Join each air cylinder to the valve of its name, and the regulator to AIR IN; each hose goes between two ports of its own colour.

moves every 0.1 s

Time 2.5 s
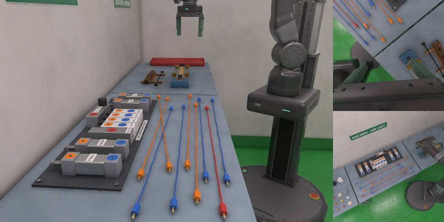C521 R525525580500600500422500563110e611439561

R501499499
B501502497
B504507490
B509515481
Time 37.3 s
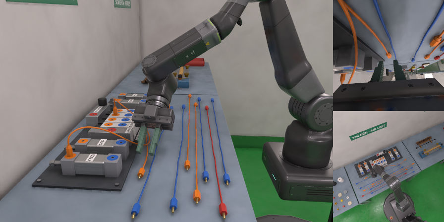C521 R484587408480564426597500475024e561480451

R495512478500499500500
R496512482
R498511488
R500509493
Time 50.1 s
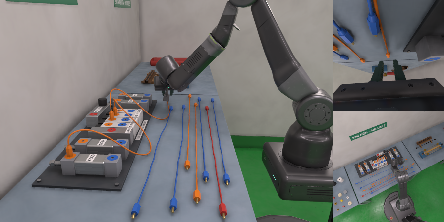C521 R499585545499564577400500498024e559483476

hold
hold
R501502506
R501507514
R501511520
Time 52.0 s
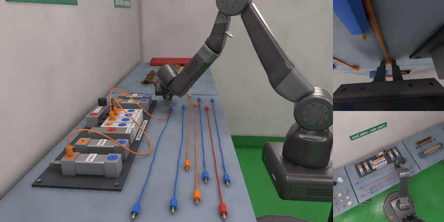C521 R499595558498564576400500498015e554489485

hold
hold
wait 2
R501491497499501500500
R500482494497502501500
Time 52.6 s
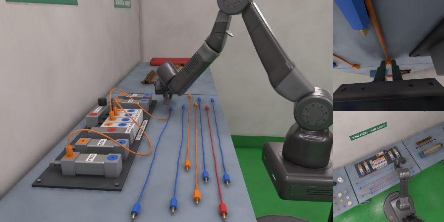C521 R499592557499565576400499499014e554489484

R498472492494504503500
R496467491491505505500
R493467491489506506500
R490470493487507506500
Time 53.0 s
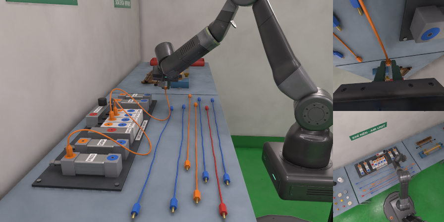C521 R497580554499574567400493506014e561482479

R487472494486507507500
R486474494485508508500
R485476494485508508500
R484478494485507507500
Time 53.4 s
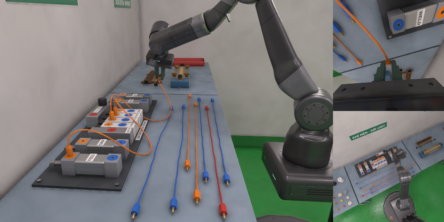C521 R489568551496588547404484522014e564481478

R482481494485508507500
R481484493485508508500
R479488493485508508500
R478491493485508508500
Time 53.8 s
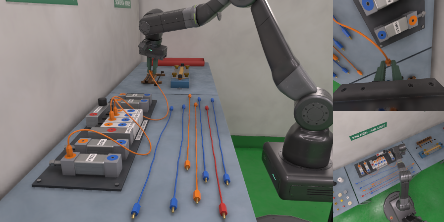C521 R480562548490596526409480537014e561483482

R476493493485507508500
R476494492485507508500
R475495492485508508500
R475495492485508508500
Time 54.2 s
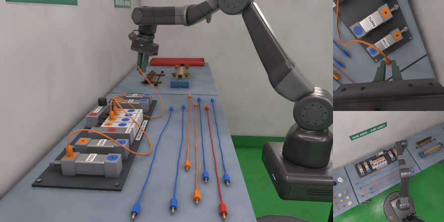C521 R469560545480598505417480552014e555489487

R475495493485508508500
R475494493485508508500
R475494492485507508500
R475494492486507508500
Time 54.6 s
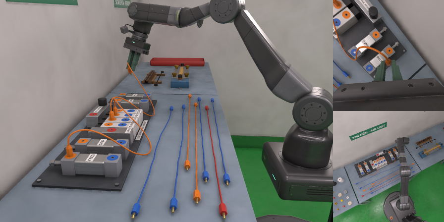C521 R459558542470595488425484564014e550495492

R475494493486508508500
R477496493485508507500
R482503495486507507500
R488511497487507507500
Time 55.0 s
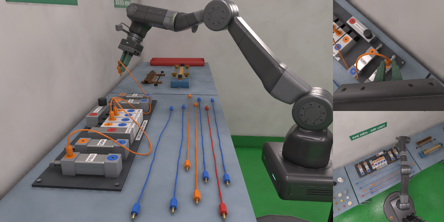C521 R448558540458587473434492575014e546501497

R496521498488506507500
R502529499490505506500
R506531501493504504500
R507528500495503503500
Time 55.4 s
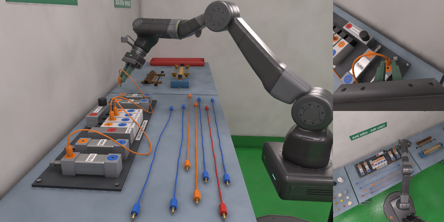C521 R448571540448577463442499581014e548502501

R506521499
R504512499
R502505499500500500500
hold
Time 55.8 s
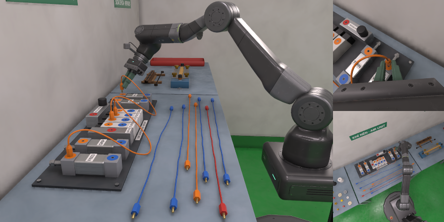C521 R449576540447576462442500582014e548503502

hold
hold
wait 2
R501498498
hold
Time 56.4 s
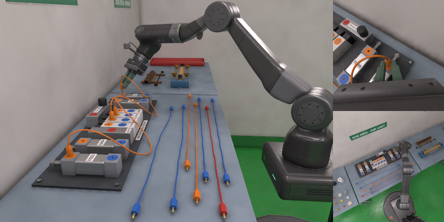C521 R449576540447576462442500582014e548503502

hold
hold
R501502499
R502506499
R502508499
